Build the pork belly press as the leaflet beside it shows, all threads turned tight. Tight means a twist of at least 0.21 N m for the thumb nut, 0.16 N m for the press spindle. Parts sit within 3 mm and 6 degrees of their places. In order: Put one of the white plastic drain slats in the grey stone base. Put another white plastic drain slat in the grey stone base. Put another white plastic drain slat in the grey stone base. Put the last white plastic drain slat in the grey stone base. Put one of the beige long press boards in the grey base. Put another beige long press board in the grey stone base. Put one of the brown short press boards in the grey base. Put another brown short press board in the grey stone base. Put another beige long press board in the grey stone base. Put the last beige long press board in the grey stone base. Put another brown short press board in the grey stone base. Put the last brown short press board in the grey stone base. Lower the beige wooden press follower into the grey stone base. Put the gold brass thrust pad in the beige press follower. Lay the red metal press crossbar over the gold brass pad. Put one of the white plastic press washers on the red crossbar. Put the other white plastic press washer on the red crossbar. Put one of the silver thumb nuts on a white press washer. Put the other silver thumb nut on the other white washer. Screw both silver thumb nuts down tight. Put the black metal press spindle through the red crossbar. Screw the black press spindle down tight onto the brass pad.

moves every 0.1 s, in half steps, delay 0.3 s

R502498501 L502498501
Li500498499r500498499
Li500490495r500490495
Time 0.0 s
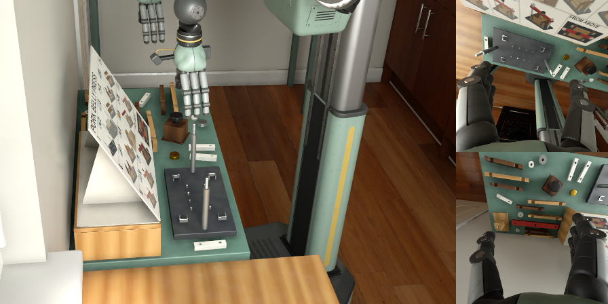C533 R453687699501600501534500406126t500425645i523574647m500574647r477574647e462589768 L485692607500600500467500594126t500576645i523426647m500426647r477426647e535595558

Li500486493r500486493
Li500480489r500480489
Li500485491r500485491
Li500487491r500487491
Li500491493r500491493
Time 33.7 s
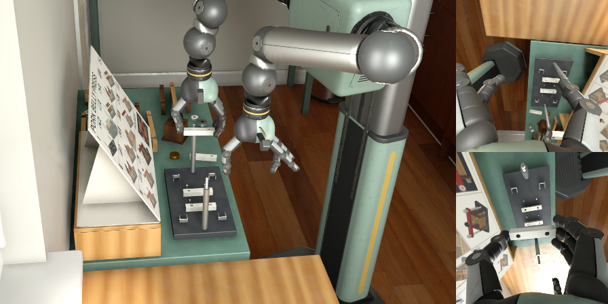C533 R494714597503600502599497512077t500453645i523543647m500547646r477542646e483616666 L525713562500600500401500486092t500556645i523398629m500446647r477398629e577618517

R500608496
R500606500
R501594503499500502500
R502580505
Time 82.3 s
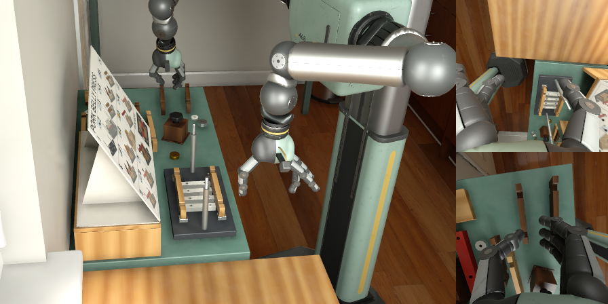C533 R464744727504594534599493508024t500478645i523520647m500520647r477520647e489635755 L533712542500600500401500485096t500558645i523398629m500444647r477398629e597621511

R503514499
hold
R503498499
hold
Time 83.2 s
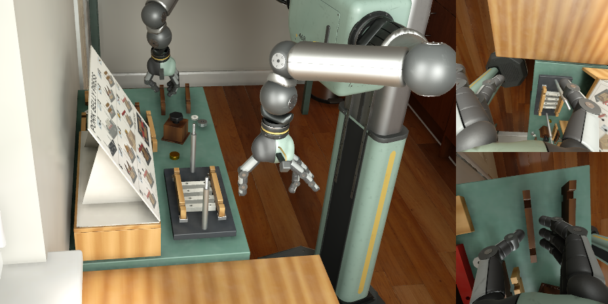C533 R462753730503594535599493508024t500478645i523520647m500520647r477520647e489641755 L533712542500600500401500485096t500558645i523398629m500444647r477398629e597621511

hold
hold
R502500501
R504514497
R504530493t500502500i500498500m500498500r500498500
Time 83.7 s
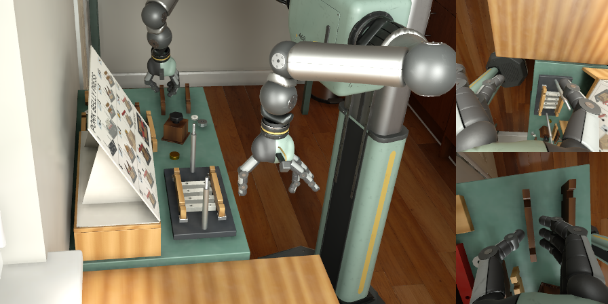C533 R462753730503594535599493508024t500478645i523520647m500520647r477520647e489641755 L533712542500600500401500486096t500558645i523398629m500444647r477398629e597621511

R503534495t500505500i500495500m500495500r500495500e490522490
R501528498i500495500r500495500e494526494
R504516502t500505500i500495500m500495500r500495500
Rt500505500i500495500m500495500r500495500
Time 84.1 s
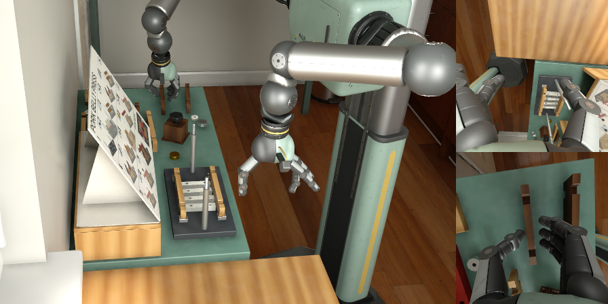C533 R462758729503594535599493508021t500480645i523519647m500518647r477519647e487644753 L533712542500600500401500485096t500558645i523398629m500444647r477398629e597621511

Rt500505500i500495500m500495500r500495500
Rt500501500i500495500m500495500r500495500
Rt500502499i500499499m500499499r500499499
Rt500508497i500497499m500497499r500497499
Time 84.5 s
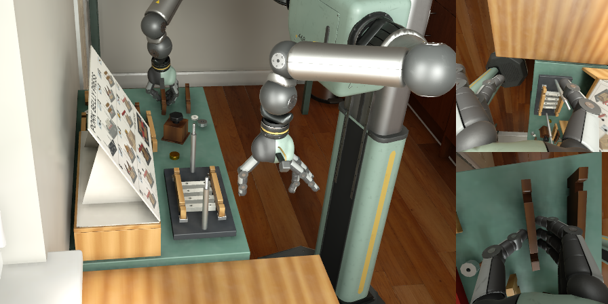C533 R463760729503594535599493508012t500484645i523513647m500513647r477513647e487646753 L533712542500600500401500486096t500558645i523398629m500444647r477398629e597621511

Rt500514494i500496498m500495498r500495498
Rt500517493i500493497m500493497r500493497
R502494501t500515493m500492497
R503480499i500492497r500492497
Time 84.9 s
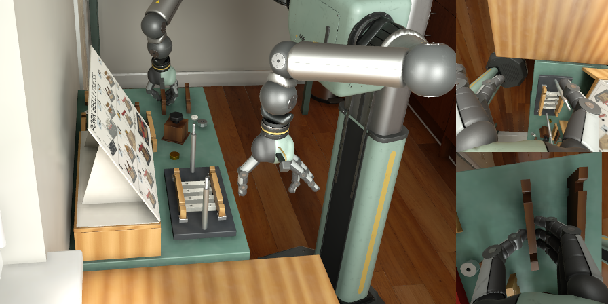C533 R463760729503594535599493508010t500485645i523512647m500512647r477512647e487646753 L533712542500600500401500485096t500558645i523398629m500444647r477398629e597621511

R502466496
R504462484499502502500
R511462467497506501500
R516456445496516500500
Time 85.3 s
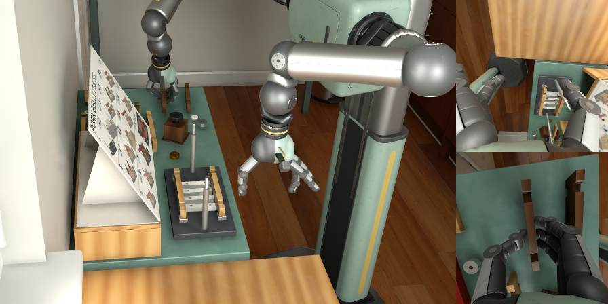C533 R463757729503594535599493509009t500486645i523512647m500512647r477512647e488644754 L533712542500600500401500486096t500558645i523398629m500444647r477398629e597621511

R518450428495528502500
R520446416494536503500e474472459
R522446408494538503500e472460451
R523448406493540501500e473448440
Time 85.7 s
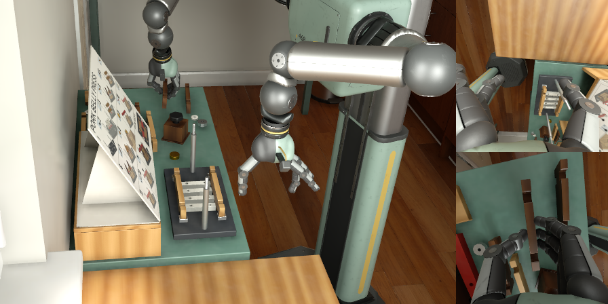C533 R465747717506595531600495497009t500486645i523512647m500512647r477512647e486641751 L533712542500600500401500485096t500558645i523398629m500444647r477398629e597621511

R525450407493542501500e479448439
R524450404493542501500
R524454404494540499500e482468445
R524456404495540497500e485460440
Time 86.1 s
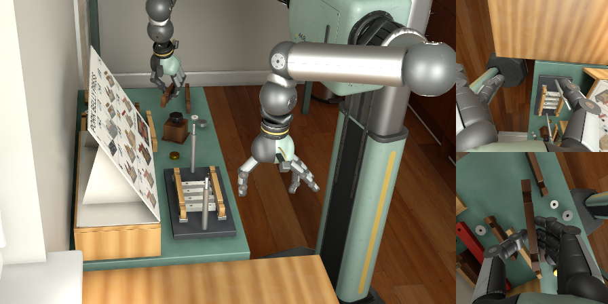C533 R470736697512596524594496467009t500486645i523512647m500512647r477512647e481631740 L533712542500600500401500485096t500558645i523398629m500444647r477398629e597621511

R524458404496542498500
R525458402497542496500
R525460402497540496500
R525462402497542496500e489488444
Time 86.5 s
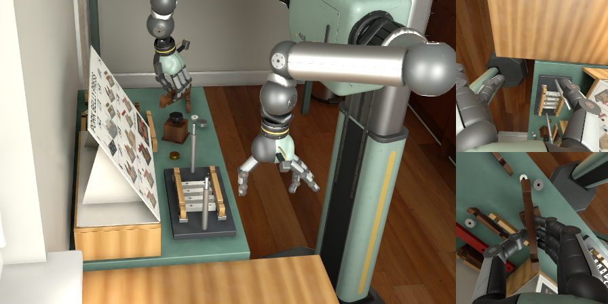C533 R475727675519597516580495440009t500486645i523512647m500512647r477512647e477623728 L533712542500600500401500485096t500558645i523398629m500444647r477398629e597620511

R525462402498542495500e495474441
R525460402499542493500e497476437
R525462402499540493500e495490441
R525464402499540493500e495500443
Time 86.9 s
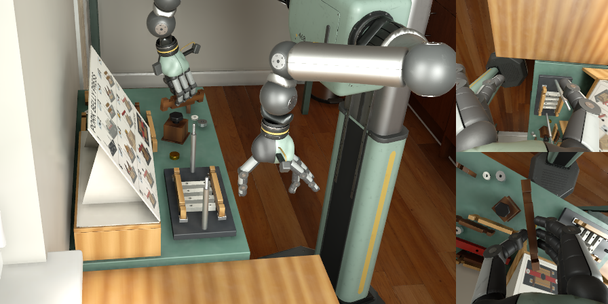C533 R480718653525596508557492418009t500486645i523512647m500512647r477512647e475620715 L533712542500600500401500486096t500558645i523398629m500444647r477398629e597620511

R524468404500540491500e495508443
R524486409500536491500e494518440
R523508415502532492500e493526437
R517540434500520496500
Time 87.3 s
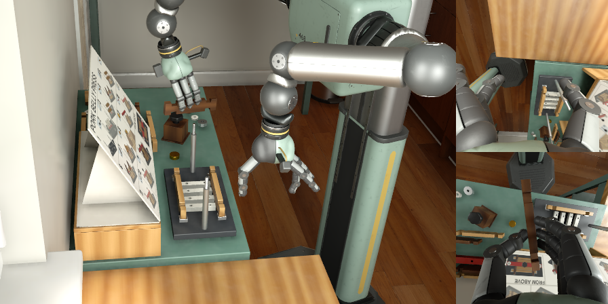C533 R486711630532595500529490405009t500486645i523512647m500512647r477512647e474619702 L533712542500600500401500485096t500558645i523398629m500444647r477398629e597620511

R511568454498508499500
R506592476
R503602495
R501596503
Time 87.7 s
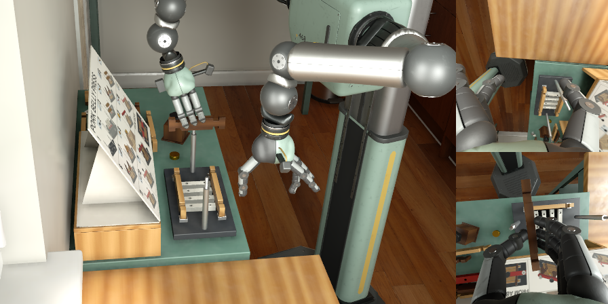C533 R490719614535593496513491401009t500486645i523512647m500512647r477512647e473627690 L534712542500600500401500485096t500558645i523398629m500444647r477398629e597620511

R501582503500502500500
R501556503
R501536503
R501516503
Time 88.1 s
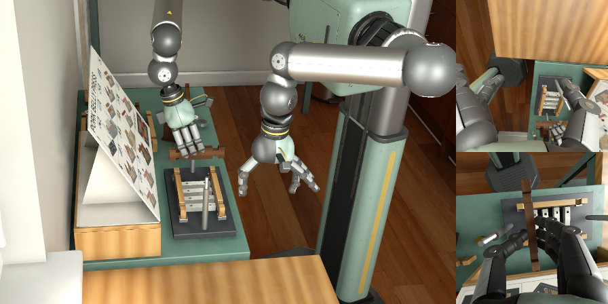C533 R490739613536593496513491401009t500486645i523512647m500512647r477512647e471640685 L533712542500600500401500486096t500558645i523398629m500444647r477398629e597620511

R501504503
hold
hold
hold
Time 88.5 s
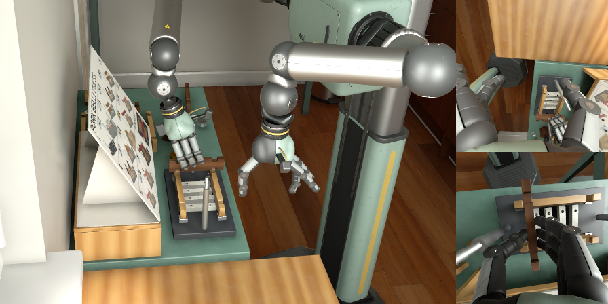C533 R490745613535593496513491401009t500486645i523512647m500512647r477512647e471643684 L534712542500600500401500485096t500558645i523398629m500444647r477398629e597620511

hold
hold
R500498504
Rt500514494m500491496
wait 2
R500500504
R499504506498500499500
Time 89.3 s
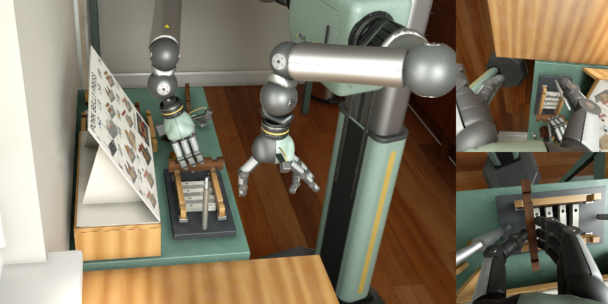C533 R490745614535593496513491401009t500486645i523512647m500512646r477512647e471643684 L533712542500600500401500485096t500558645i523398629m500444647r477398629e597620511

R499506506496500498500
R500506504
R500504504
R501506503
R499508502
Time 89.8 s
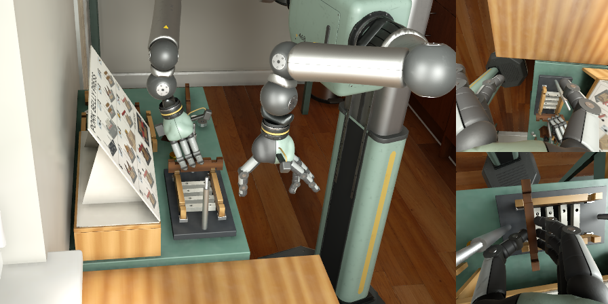C533 R490746614536593494513489401009t500486645i523512647m500512646r477512647e470644686 L533712542500600500401500485096t500558645i523398629m500444647r477398629e597620511

R502508501
R502508501
R501508503
R501508503
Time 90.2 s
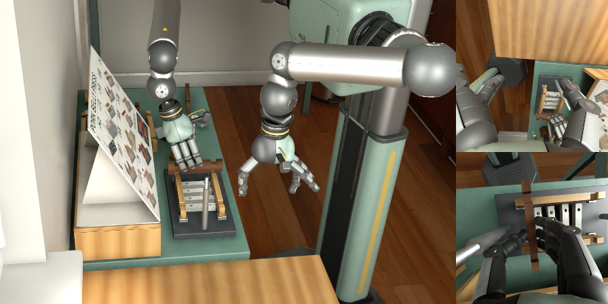C533 R489748614536593494513489401009t500486645i523512647m500512646r477512647e470645685 L534712542500600500401500486096t500558645i523398629m500444647r477398629e597620511

R501508503
R501508503
R501508503
R501506503
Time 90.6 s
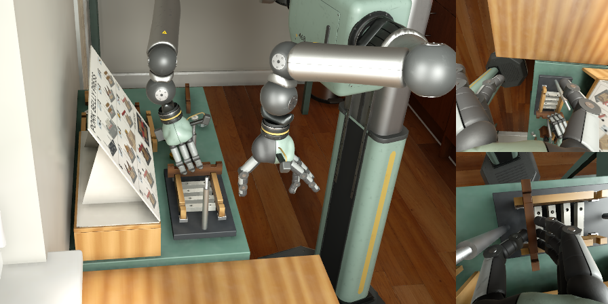C533 R489750614536593494513489401009t500486645i523512647m500512646r477512647e471647685 L533712542500600500401500485096t500558645i523398629m500444647r477398629e597620511

hold
hold
Rt500510496i500494498m500494498r500494498
Rt500504499i500498499m500498499r500498499
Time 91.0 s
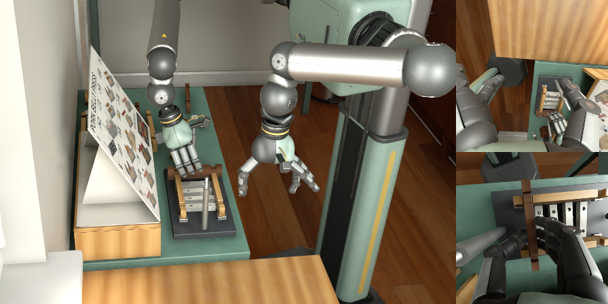C533 R489751614536593494513489401009t500486645i523512647m500512646r477512647e471648685 L534712542500600500401500485096t500558645i523398629m500444647r477398629e597620511

Rt500499500i500501500m500501500r500501500
hold
Rt500499500i500501500m500501500r500501500
Ri500501500r500501500
Rt500497500i500503500m500503500r500503500
Rt500494500i500506500m500506500r500506500
Rt500494500
Rt500497500
hold
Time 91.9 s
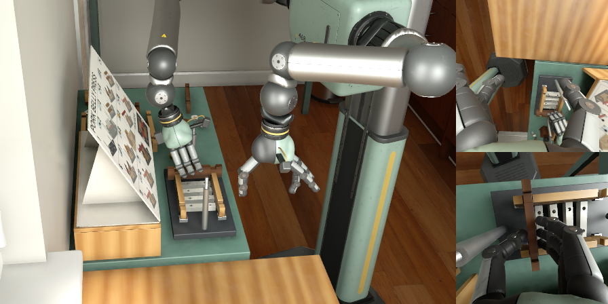C533 R489752614536593494513489401017t500482645i523516647m500516647r477516647e471648684 L533712542500600500401500486096t500558645i523398629m500444647r477398629e597620511

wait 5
R501496503
R501482503
R503464504t500502500i500498500m500498500r500498500
R503442504t500504498i500497499m500498499r500498499
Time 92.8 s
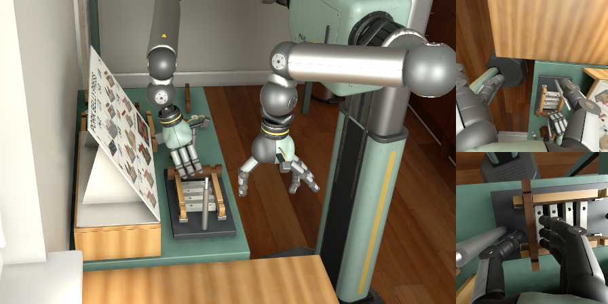C533 R489751614536593494513489401024t500478645i523520647m500520647r477520647e471648685 L533712542500600500401500485096t500558645i523398629m500444647r477398629e597620511

R503422504t500502500i500498500m500498500r500498500e499454515
R500406504e503442515
R501400507497498501500e507442517
R499402520494486506500e508438527
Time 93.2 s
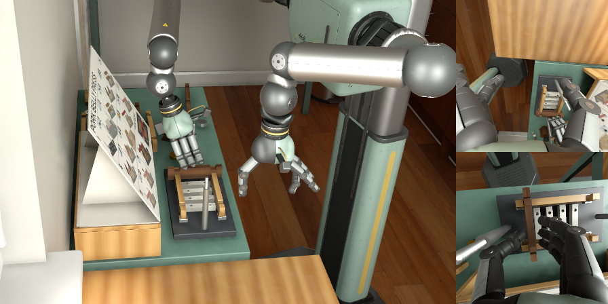C533 R489739614536593494512489401020t500481644i523518646m500518646r477518646e470641687 L533712542500600500401500486096t500558645i523398629m500444647r477398629e597620511

R494412536492474511500e511436535
R487434559490466515500
R481460578489462517500
R476490591491458518500
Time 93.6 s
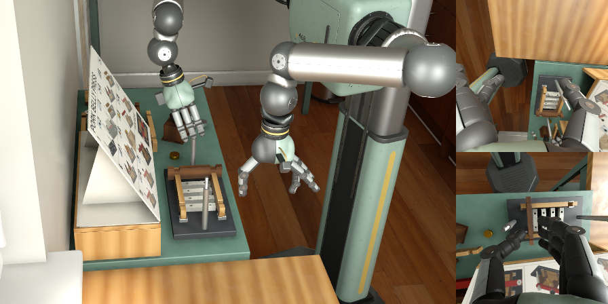C533 R488719618532595494523486404020t500480645i523518647m500518647r477518647e472627695 L533712542500600500401500485096t500558645i523398629m500444647r477398629e597620511

R471510596492456519500
R468522598492456519500e514492576
R465524595494456520500
R460526592496454520500
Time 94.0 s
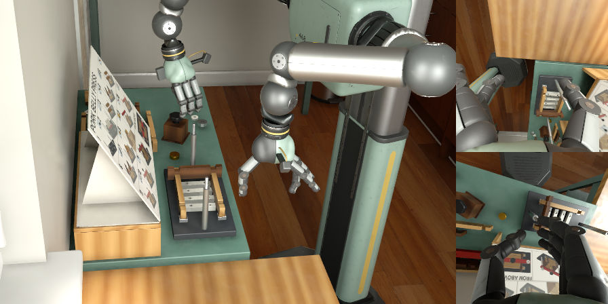C533 R483715636521598494553484417020t500480645i523518647m500518647r477518647e474621712 L533712542500600500401500486096t500558645i523398629m500444647r477398629e597620511

R454528589497454519500
R448528583499454520500
R440530579500454521500e517510552
R433530571501454519500e513524548
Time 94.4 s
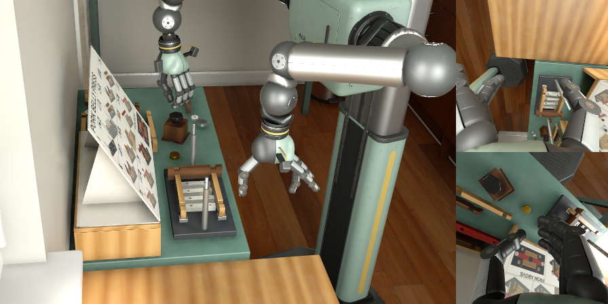C533 R473721656509599495580490441020t500480645i523518647m500518647r477518647e478622729 L534712542500600500401500485096t500558645i523398629m500444647r477398629e597621511

R427528565503454520500e510534544
R423528559505454521500e508530532
R418528551506454519500e505534525
R414528542506454519500e500538516
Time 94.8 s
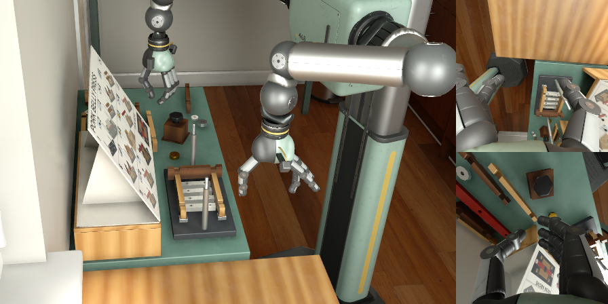C533 R458728672496600496596502472020t500480645i523518647m500518647r477518647e481627740 L533712542500600500401500485096t500558645i523398629m500444647r477398629e597621511

R409528535507458520500e496536507
R406526527506470514500
R405524520503484506500
R410528511e475528462
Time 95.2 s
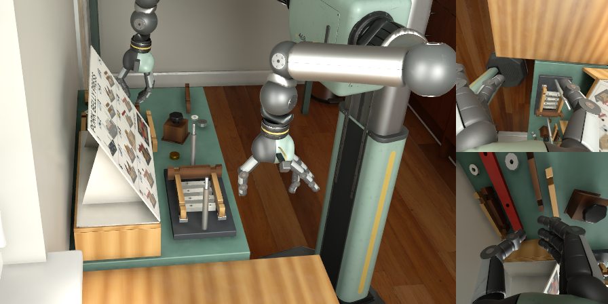C533 R439735682484599497599516505020t500480645i523518647m500518647r477518647e482635744 L533712542500600500401500485096t500558645i523398629m500444647r477398629e597621511

R421536508501498503500e477534463
R445548505
R470554502
R490546502
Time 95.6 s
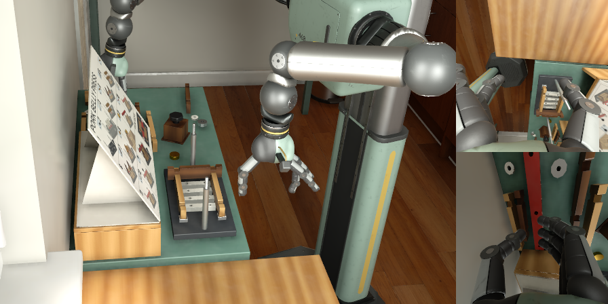C533 R419742685482598497597518513020t500480645i523518647m500518647r477518647e478640738 L533712542500600500401500485096t500558645i523398629m500444647r477398629e597620511

R499532502
R503514499
hold
hold
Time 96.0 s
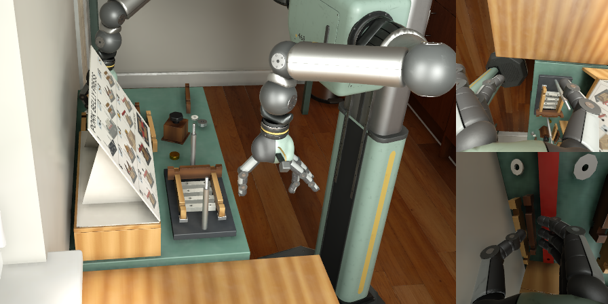C533 R414752686481598497597519513020t500480645i523518647m500518647r477518647e475646733 L533712542500600500401500486096t500558645i523398629m500444647r477398629e597621511

hold
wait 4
R503498499
hold
hold
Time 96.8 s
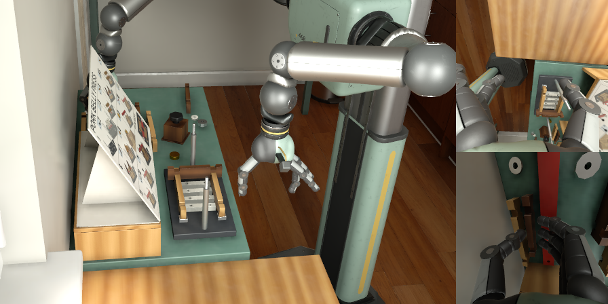C533 R414753685481598497597519513020t500480645i523518647m500518647r477518647e475646733 L533712542500600500401500485096t500558645i523398629m500444647r477398629e597621511

hold
R496512498
R493526496
R495528497
R500522500
R505512503
R511502501
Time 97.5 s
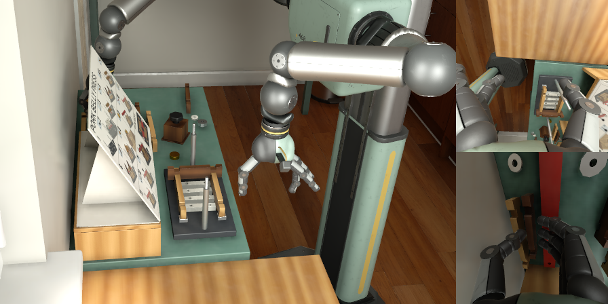C533 R413756684481598497597519513020t500480645i523518647m500518647r477518647e474649731 L533712542500600500401500485096t500558645i523398629m500444647r477398629e597621511

R512496502
R510498503
R506506501
R500510500t500502500i500498500m500498500r500498500
